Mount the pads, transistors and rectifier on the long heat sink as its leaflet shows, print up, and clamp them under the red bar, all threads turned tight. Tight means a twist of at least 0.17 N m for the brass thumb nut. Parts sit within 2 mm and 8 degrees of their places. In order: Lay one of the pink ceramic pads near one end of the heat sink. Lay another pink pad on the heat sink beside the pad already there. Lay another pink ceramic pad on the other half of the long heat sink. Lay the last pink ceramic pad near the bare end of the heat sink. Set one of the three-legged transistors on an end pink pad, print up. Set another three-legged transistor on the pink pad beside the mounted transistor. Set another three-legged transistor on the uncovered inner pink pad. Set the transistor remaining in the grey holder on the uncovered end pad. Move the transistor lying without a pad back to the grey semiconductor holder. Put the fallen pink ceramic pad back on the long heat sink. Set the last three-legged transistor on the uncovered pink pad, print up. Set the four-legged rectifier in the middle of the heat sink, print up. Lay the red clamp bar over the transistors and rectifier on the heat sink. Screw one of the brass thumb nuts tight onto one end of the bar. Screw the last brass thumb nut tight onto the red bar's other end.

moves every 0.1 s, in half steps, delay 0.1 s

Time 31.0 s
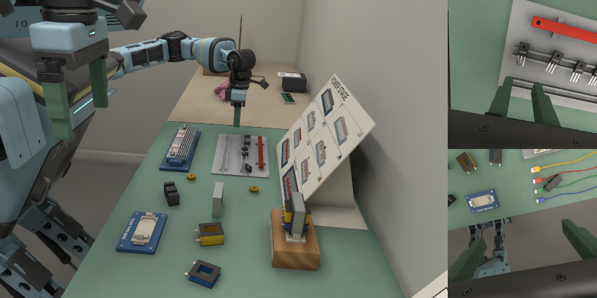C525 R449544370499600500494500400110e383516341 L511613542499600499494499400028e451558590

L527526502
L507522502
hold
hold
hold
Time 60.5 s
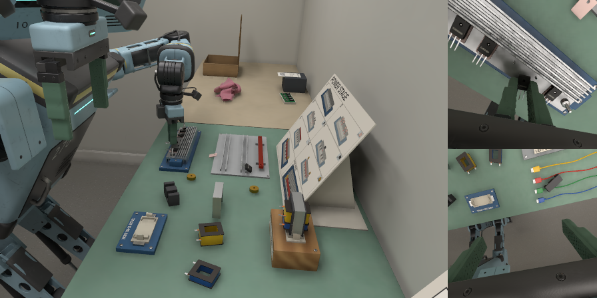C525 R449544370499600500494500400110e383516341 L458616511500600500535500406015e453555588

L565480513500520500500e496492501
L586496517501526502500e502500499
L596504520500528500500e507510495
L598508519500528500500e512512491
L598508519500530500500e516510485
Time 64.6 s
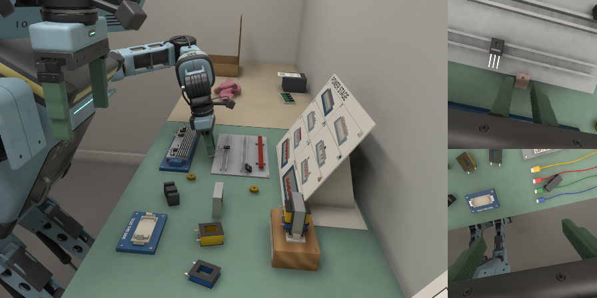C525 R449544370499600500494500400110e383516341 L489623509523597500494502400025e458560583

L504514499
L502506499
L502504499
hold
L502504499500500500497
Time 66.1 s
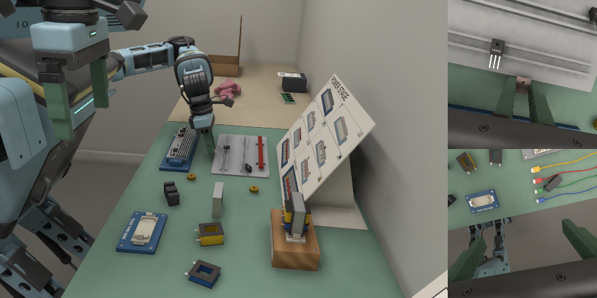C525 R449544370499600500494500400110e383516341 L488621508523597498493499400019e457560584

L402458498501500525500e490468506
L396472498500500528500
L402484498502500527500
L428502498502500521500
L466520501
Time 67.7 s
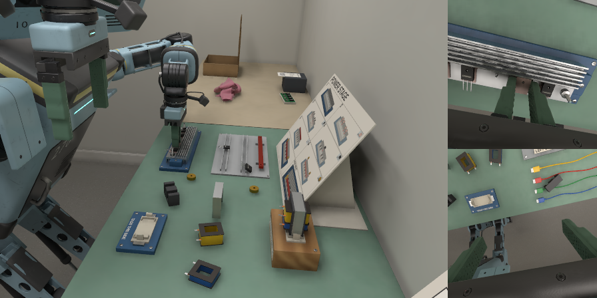C525 R449544370499600500494500400110e383516341 L461618509499600500493500400020e455557586

L500504500
L500502500
L500502500
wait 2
L500502500500500500510
L500502500500500500504
L500494500
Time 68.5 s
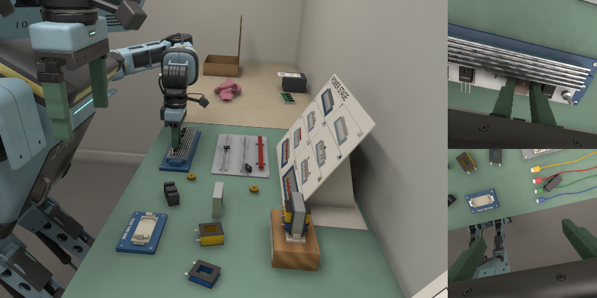C525 R449544370499600500494500400110e383516341 L461619509499600500493500400028e455558586

L500482500e496482501
L512468502
L531458507
L557470514500500500504
L584494523
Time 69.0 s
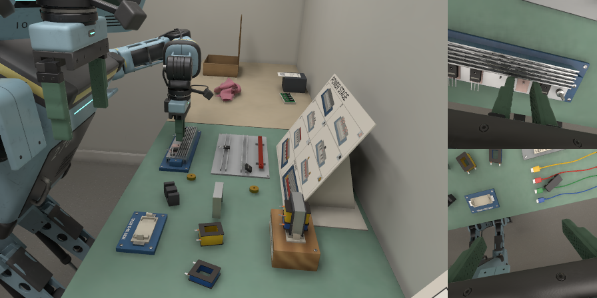C525 R449544370499600500494500400110e383516341 L465612510500600500493500400024e454554586

L599512527
L604516528e506510498
L599516527e511506489
L593514523500502500500e515506483
L570516520
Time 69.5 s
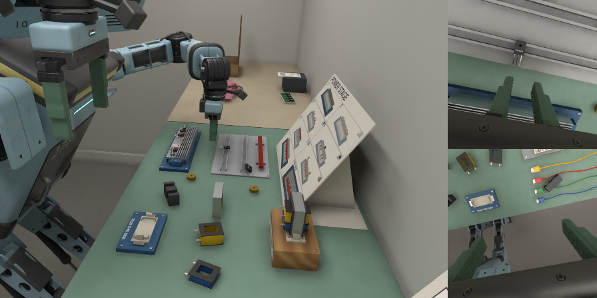C525 R449544370499600500494500400110e383516341 L492615517499600500493500400028e455557585

L541518512
L517516504
L504508500
L502502499
hold
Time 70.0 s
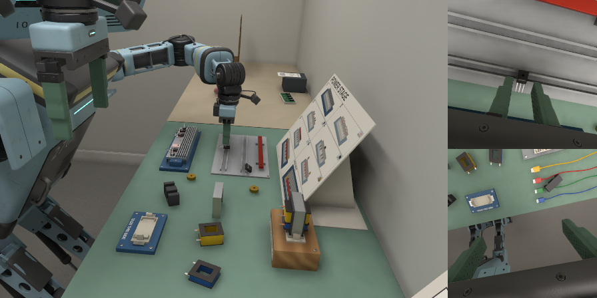C525 R449544370499600500494500400110e383516341 L500618519499600500492500400028e458559583

hold
L500510500500498500497
L501520502500498500496
L501524502
L500522500
L500516500
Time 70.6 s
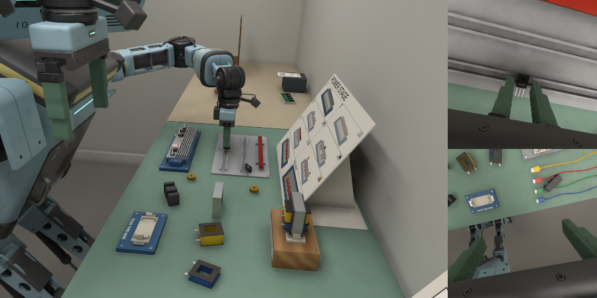C525 R449544370499600500494500400110e383516341 L500621519499600500493500400024e458560583

hold
hold
L500500500499500498497
hold
hold
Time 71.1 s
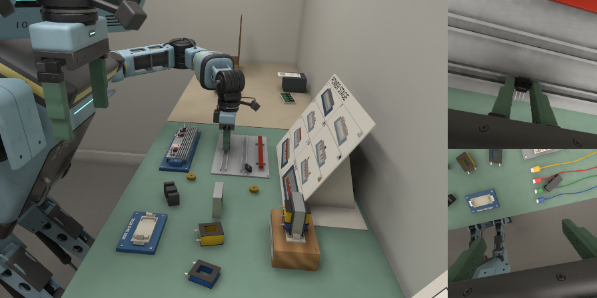C525 R449544370499600500494500400110e383516341 L500623519500600499493499400023e458561583

L500500500500500500497
hold
L500500500500500500497
hold
hold
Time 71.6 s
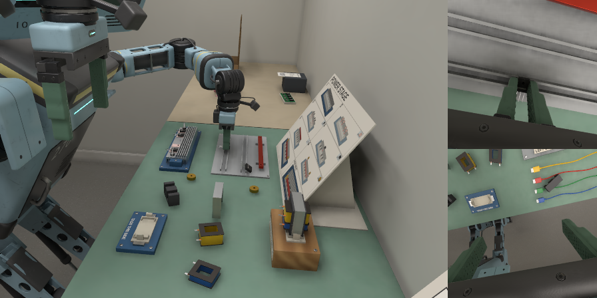C525 R449544370499600500494500400110e383516341 L500623519500600499493499400016e458561583

L500498500
L500486500
L496472500
L474462493
L447460485
L418466477e487478510
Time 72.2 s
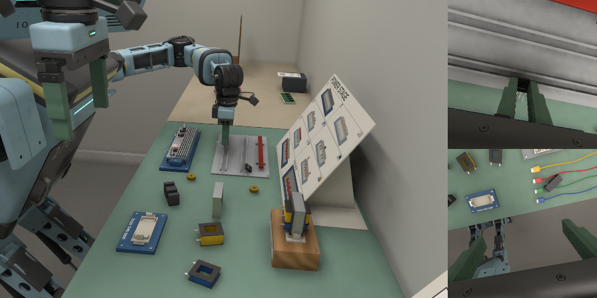C525 R449544370499600500494500400110e383516341 L498618518500600499493499400016e457559584

L401478473501500502500e487478510
L394484471
L394488471501500502500
L404492474
L418506479
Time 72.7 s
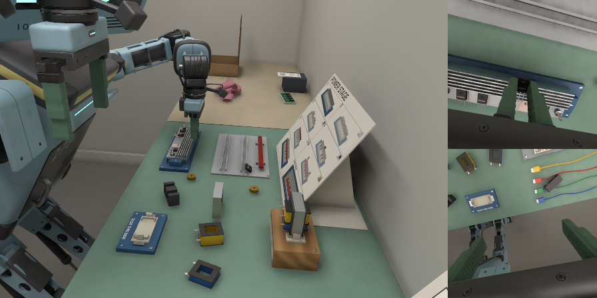C525 R449544370499600500494500400110e383517341 L472612511500600500493500400016e454555587

L452520487
L484528493
L499520498e503504497
hold
hold
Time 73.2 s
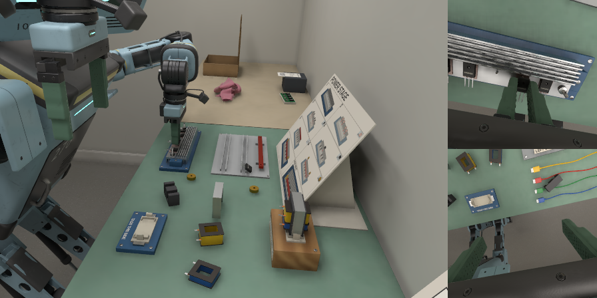C525 R449544370499600500494500400110e383516341 L460616509499600500493500400016e455556585

hold
L500504500
L501508502
L501508502
L500506500
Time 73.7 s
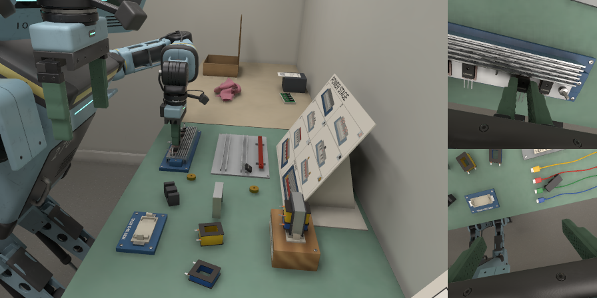C525 R449544370499600500494500400110e383516341 L461617509499600500493500400016e455556586

L500506500
L500506500
L500504500
L500504500
hold
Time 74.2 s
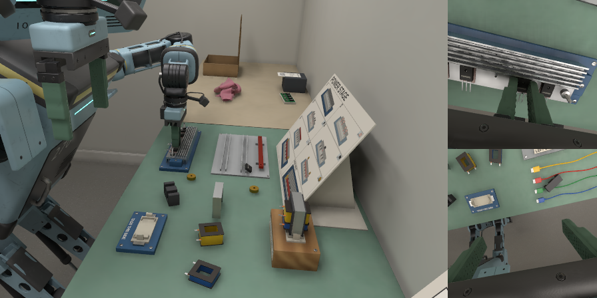C525 R449544370499600500494500400110e383516341 L461618509499600500493500400016e455557586

hold
L500500500500500500506
hold
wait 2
L500498500
L500488500
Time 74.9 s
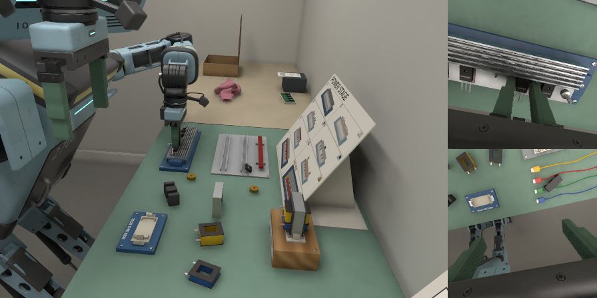C525 R449544370499600500494500400110e383516341 L461618509499600500493500400022e455557586

L504474499
L522464491500500504500
L546464482500500511518
L573482471502500516500e531492460
L589502465502500521500e543502440
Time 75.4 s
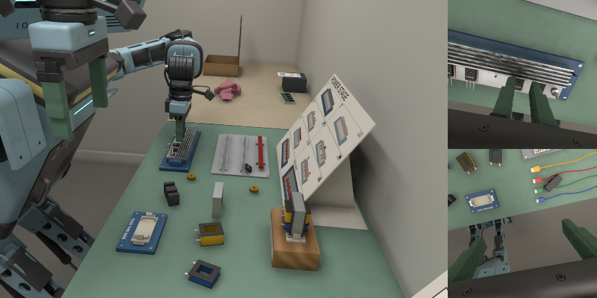C525 R449544370499600500494500400110e383516341 L466611507496600500494499400027e457554583

L597510462501500523500e546512432
L597512462500502522500e547514423
L595512462502502521500
L593510463502500521500
L584508467500500517500
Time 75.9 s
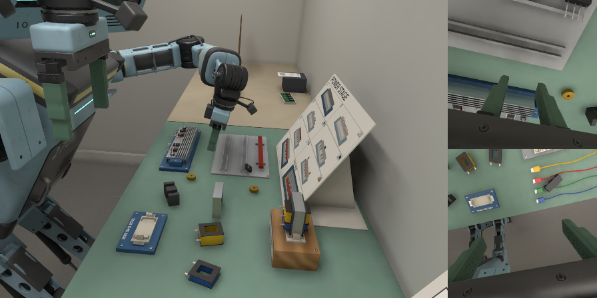C525 R449544370499600500494500400110e383516341 L491613497475597501493500400040e469557564

L573508471501500514500
L566508476501500514500
L552506479500500511500
L541506484500500506500
L535504486500500506500
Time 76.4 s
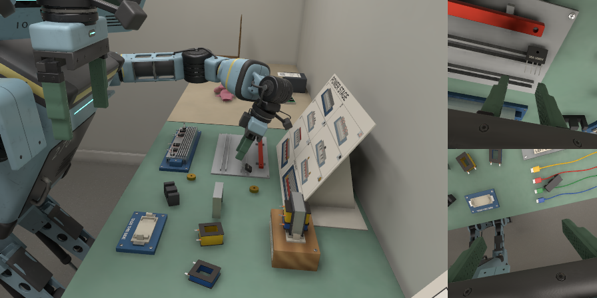C525 R449544370499600500494500400110e383516341 L510615489461592502493499400040e475562540

L533504487501500508500
L530506488502500506500
L516514492501500504500
L505520496
L500514500
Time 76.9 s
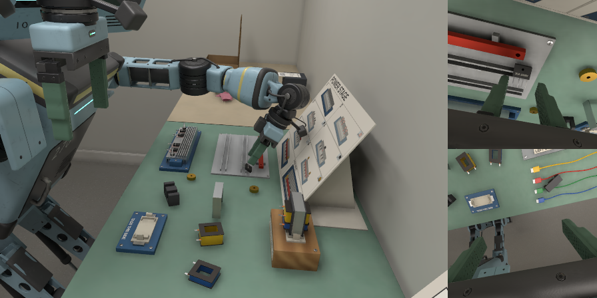C525 R449544370499600500494500400110e383516341 L518617485455589503493499400040e475566520

hold
L502500499500500500500
L502500499
hold
hold
